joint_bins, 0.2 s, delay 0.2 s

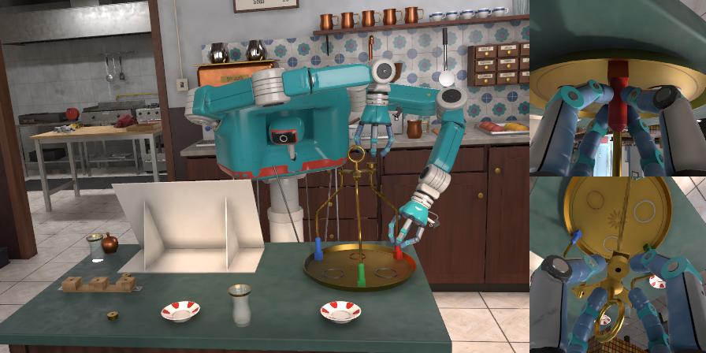R joints 105 4 -71 61 -82 100 -70, 415 95 329, -1 -11 -99, 85 -53 5, 34, tips 0 -24 124, 24 0 123, 0 24 123, -23 0 123. L joints 69 57 -105 98 -54 23 67, 414 173 53, 1 -61 -79, 69 58 -44, 12, tips 0 13 122, 15 0 123, 0 -12 123, -12 0 123. Torso joints 486. Base. Camera 1558 -651 575, -91 34 -22, 36 93 -7

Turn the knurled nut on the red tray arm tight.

127 129 127 130 128 128 129 70 128 128 128 128 128 128 128 128 128 128 128 128 128 128 128 128 128 128 128 1 128 128 128 128 128 128 129 128 128 128 128 128 128 128 128 128
